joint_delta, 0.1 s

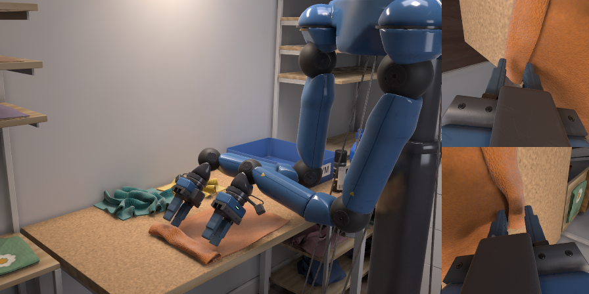R joints 10 -4 110 29 -72 -133, 534 -193 46, 60 37 -71, 61 37 70, 31. L joints -56 9 94 -45 -97 -11, 445 -46 46, 60 36 -71, -61 -36 -70, 31. Torso joints 617. Base. Camera 702 1081 615, -23 -94 -26, -97 24 1

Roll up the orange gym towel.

R482531520445414550503 L523509539562464461504 B500500500
